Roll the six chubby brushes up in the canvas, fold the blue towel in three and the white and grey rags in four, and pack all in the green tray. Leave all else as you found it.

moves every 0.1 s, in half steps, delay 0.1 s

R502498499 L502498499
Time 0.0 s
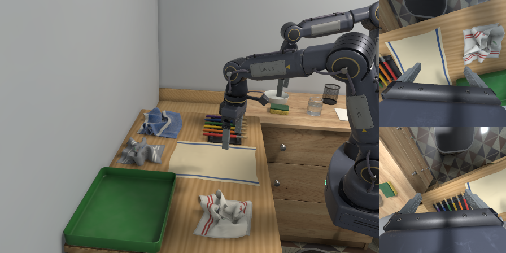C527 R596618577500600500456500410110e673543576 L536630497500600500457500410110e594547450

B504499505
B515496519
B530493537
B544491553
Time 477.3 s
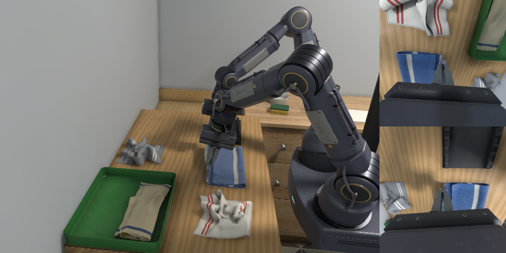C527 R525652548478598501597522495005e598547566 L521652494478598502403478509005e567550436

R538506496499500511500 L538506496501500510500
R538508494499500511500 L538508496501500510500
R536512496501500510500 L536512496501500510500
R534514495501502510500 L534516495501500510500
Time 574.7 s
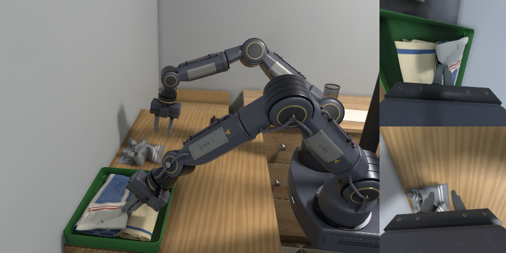C527 R476655554486599502598514486042e559575561 L457659443436577509424436511004e552564420

L508508498498500484500
L508508500498500486500
L508506500499500488500
L506504498500500492500
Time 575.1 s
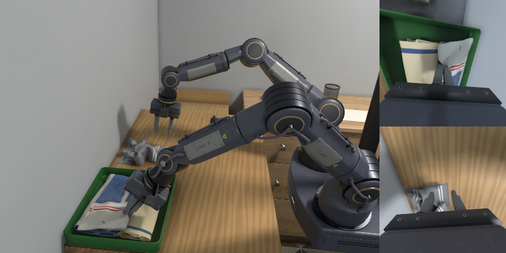C527 R476655554486599502598514486042e559575561 L458660443444582508418443512004e551567417

L504502501500500494500
hold
hold
hold
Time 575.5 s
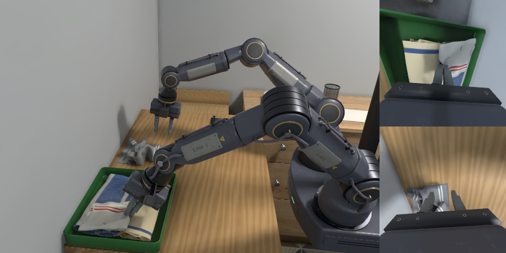C527 R476655554486599502598514486042e559575561 L458661443448585508416447512004e550568415

L502498499500500500517
hold
hold
hold
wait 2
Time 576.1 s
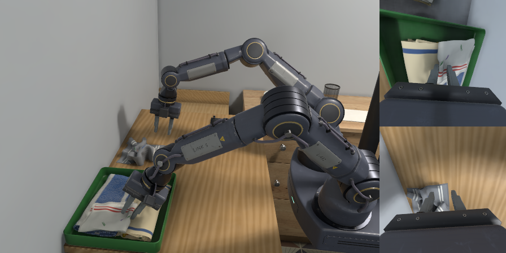C527 R476655554486599502598514486042e559575561 L458661443448585508416447512020e550568415

hold
hold
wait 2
L504496501
L506494500
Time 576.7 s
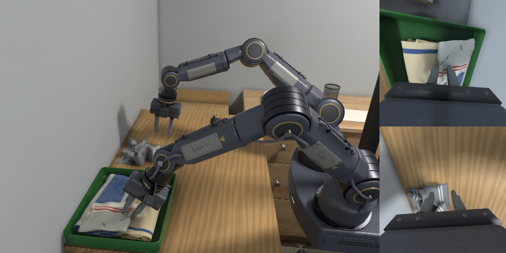C527 R476655554486599502598514486042e559575561 L458661443448585508416447512020e550568415

L510490499499500498500
L512486499
L516480498499500496500
L518476499498500494500
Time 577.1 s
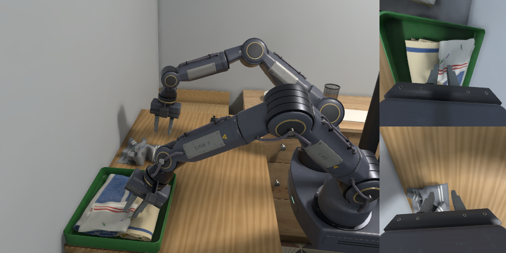C527 R476655554486599502598514486042e559575561 L460659443449586508415448512021e552567415

L517464508497500490500
L515452517498500486500
L511442524499500482500
L511440526499500480500
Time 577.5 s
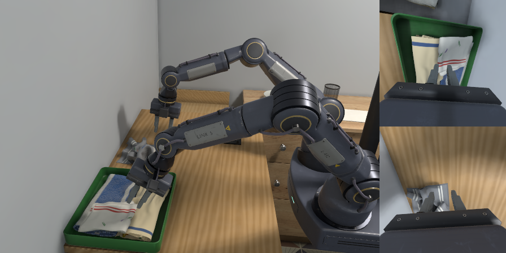C527 R476655554486599502598514486042e559575561 L463650446458591506410457513021e554564415

L509446525497500482500
L508454521498500484500
L506470513497500490500
L505480509498500494500
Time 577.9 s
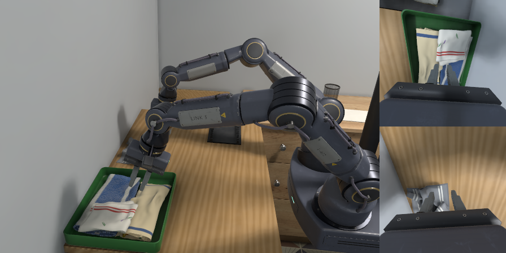C527 R476655554486599502598514486042e559575561 L465641450468595505406467513021e554564417

L503488503
hold
hold
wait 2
L505500509502500499522
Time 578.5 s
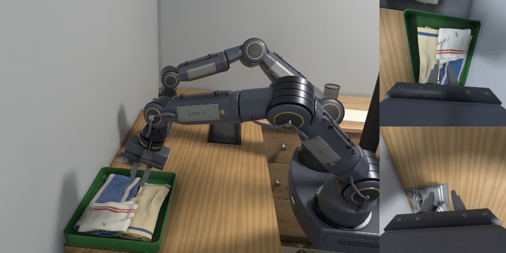C527 R476655554486599502598514486042e559575561 L465639450469595504406469513021e553564418

L508500521503502497500
L512498542505502495500
L515498562506502492500
L520500580508502492500
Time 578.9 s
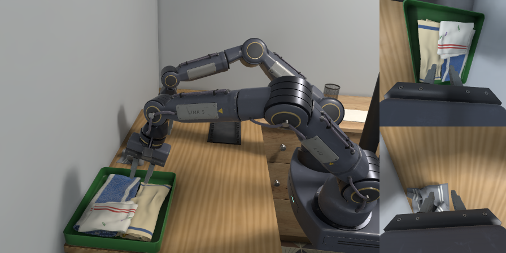C527 R476655554486599502598514486042e559575561 L467639458473596508405472514043e552564421

L522500589510502491500
L526498595509504489500
L524498595511504489500
L521500594511502489500
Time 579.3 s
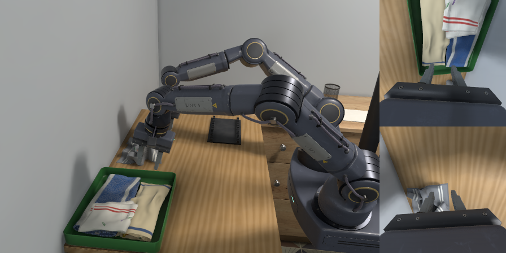C527 R476655554486599502598514486042e559575561 L471639475480597514404478514043e549566426

L521502594511502489500
L517510595511502489500
L511516592512502491500
L508520591510502491500
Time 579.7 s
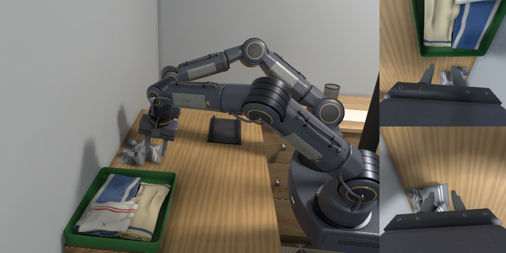C527 R476655554486599502598514486042e559575561 L475641498489597523402486514043e544572438

L508520589511502493500
L506518583511502493500
L505516571511502493500
L503512551
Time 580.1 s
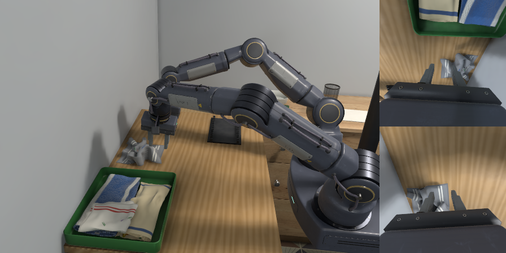C527 R476655554486599502598514486042e560575561 L476646515495595530402490514043e540580448

L504506530505500496500
L503500512
hold
hold
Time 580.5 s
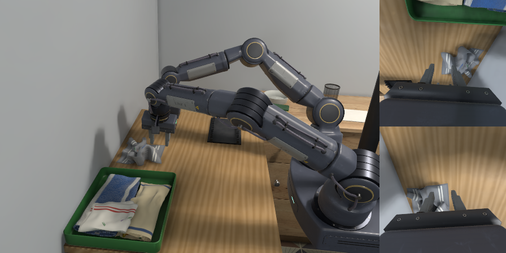C527 R476655554486599502598514486042e560575561 L476647519497595532401492514043e539582451

R502498499
hold
hold
L501500498
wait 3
R499502498
R498506499499500498500
R495514497498498494500
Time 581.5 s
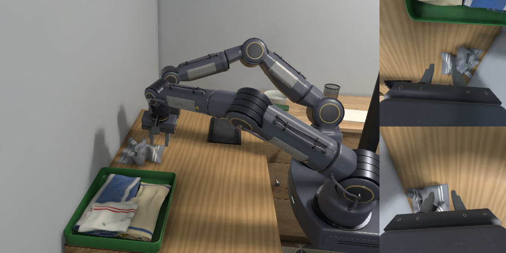C527 R476655554486599502598514486042e559575561 L476647519497595532401492514043e539582451

R493520496500496492500
R488528495499496490500
R486532495499496488500
R488534495499496488500
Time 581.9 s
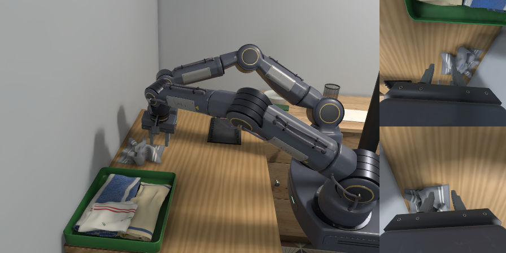C527 R474659554492600501599508488042e555582559 L476647519497595532401492514043e539582451

R490532494499496490500
R495524495500496494500
R498514499
R500510500500500500500
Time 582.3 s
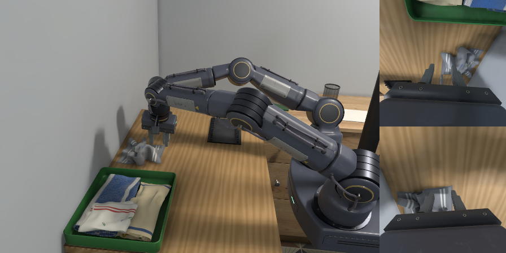C527 R471667553500600500600500491042e549593556 L476647519497595532401492514043e539582451

R502512499
R504512499
R502510499
R502508499
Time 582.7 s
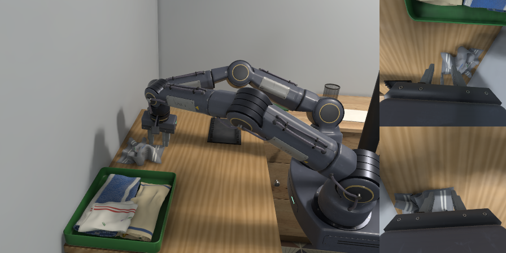C527 R471669553500600500600500491042e548594556 L476647519497595532401492514043e539582451

R502508499
hold
R502504499
hold
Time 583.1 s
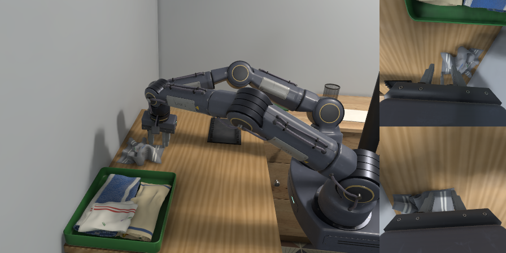C527 R471670553500600500600500491042e548594556 L476647519497595532401492514043e539582451

hold
R504504499500500500497
hold
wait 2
R502504499500500500497
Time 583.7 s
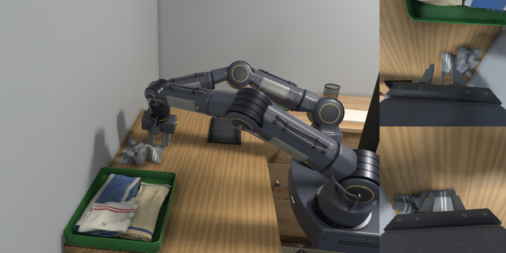C527 R471670553500600500600500491040e548595556 L476647519497595532401492514043e539582451

hold
R504504499500500500497
hold
R504504499500500500497
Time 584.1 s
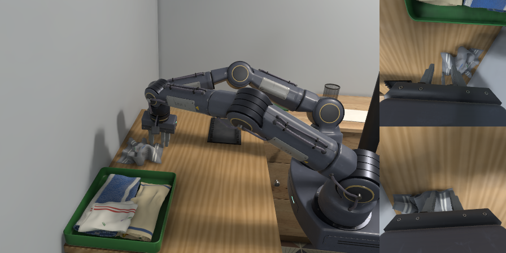C527 R471670553500600500600500491034e548595556 L476647519497595532401492514043e539582451

hold
R502504499500500500497
hold
R504504499500500500497
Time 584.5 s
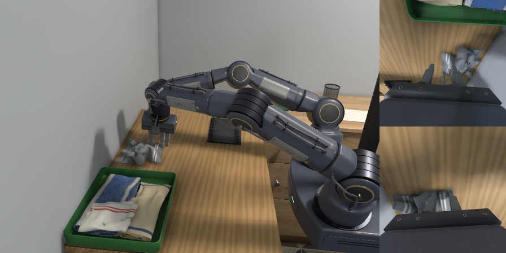C527 R471670553500600500600500491029e548595556 L476647519497595532401492514043e539582451

hold
R504504499500500500497
hold
R504504499500500500497
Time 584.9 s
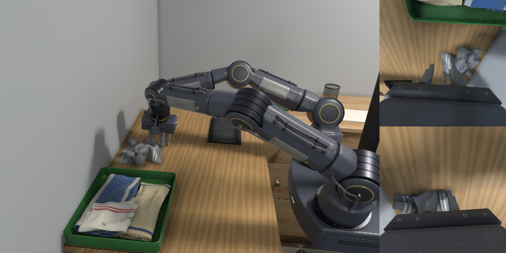C527 R471670553499600500600500491023e548594556 L476647519497595532401492514043e539582451

hold
R502504499500500500497
hold
R504504499500500500497
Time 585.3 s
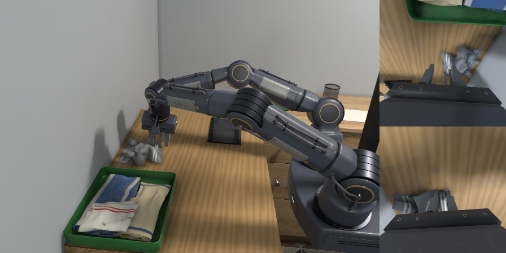C527 R471670553499600499600501490017e548594556 L476647519497595532401492514043e539582451

hold
R504504499499500498497
hold
R502504499500500500497
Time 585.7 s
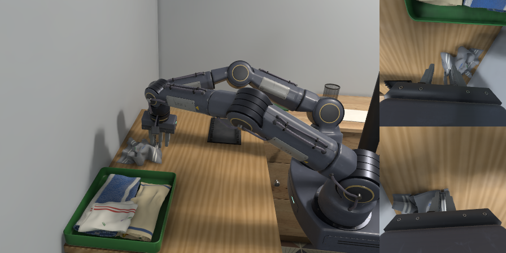C527 R471670553500600499600500490012e548595556 L476647519497595532401492514043e539582451

hold
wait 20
R504504499500500500496
hold
hold
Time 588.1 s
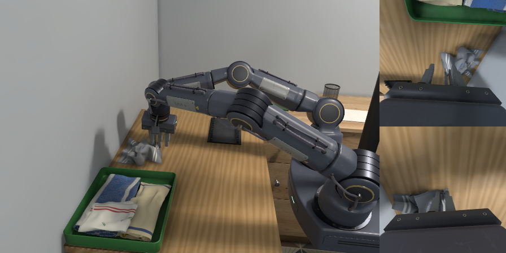C527 R471670553500600499600500490011e548595556 L476647519497595532401492514043e539582451

hold
hold
hold
R504504499500498500496
hold
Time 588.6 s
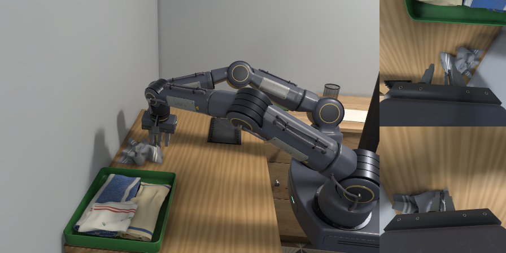C527 R471670553499600499600500490009e548595556 L476647519497595532401492514043e539582451

hold
R504502501
R507498504
R511490509
R514484515
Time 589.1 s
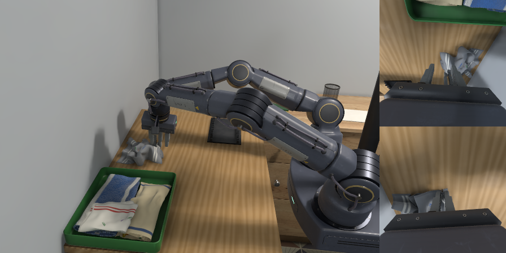C527 R471670553500600499600500491009e548594556 L476647519497595532401492514043e539582451

R516486521500502500500
R520492528500504500500
R522498534
R522498535500502500500
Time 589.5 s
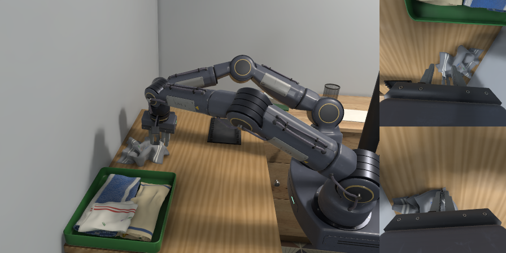C527 R475668558500600499599500490009e551590560 L476647519497595532401492514043e539582451

R522498534500502500500
R522496534502504499500
R522498534
R522498534500504500500
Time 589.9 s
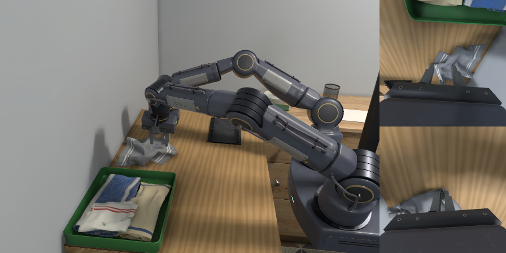C527 R479668566500600500599500488009e554587564 L476647519497595532401492514043e539582451

R519498530
R517498524500502500500
R512498515
R509498510
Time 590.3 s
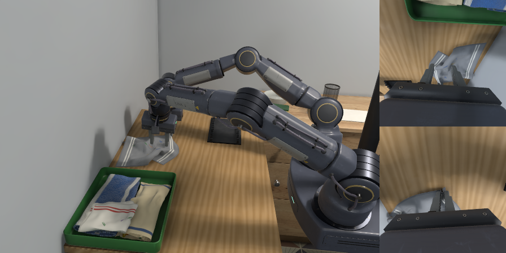C527 R482668572500600500599500486009e557584568 L476647519497595532401492514043e539582451

hold
hold
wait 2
L502502499499502502492
L504508501495504504500
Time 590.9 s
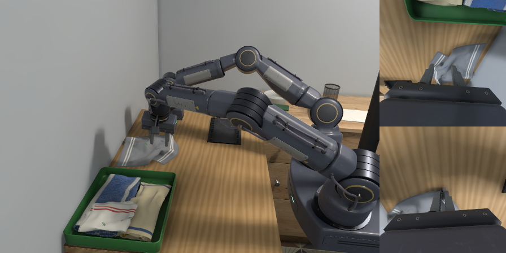C527 R483668573500600500599500486009e557584569 L476647519497595532401492514043e539582451

R502498499 L508516506491508505500
L509524510488512508500
L508532512484516509500
L510538514482518511492
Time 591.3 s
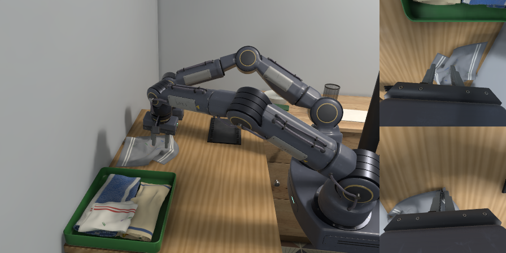C527 R483668573500600500599500486009e557584569 L477650520495596527403489520035e539583454

L511540516480520512500
L510538514480520512492
L508538514480518512500
L508536512482516511492
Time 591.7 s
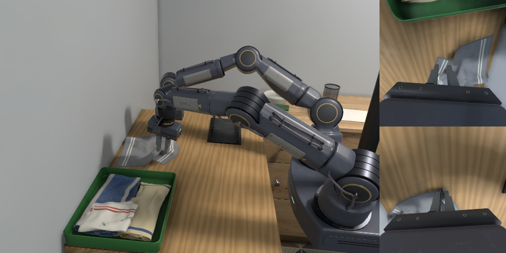C527 R483668573500600500599500486009e557584569 L478659524490599514407486535019e540586462

L505528509489510507500
L503518503497504503497
L499514498
L500514500
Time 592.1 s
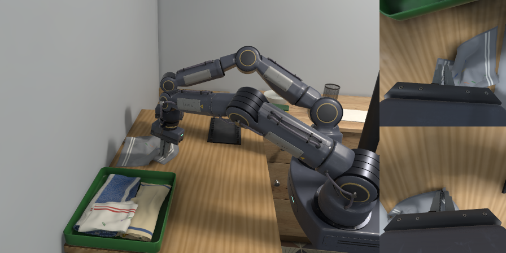C527 R483668573500600500599500486009e557584569 L479665526486599507411484544005e541588467

L500514500
L500514500
L499514498
L499510498
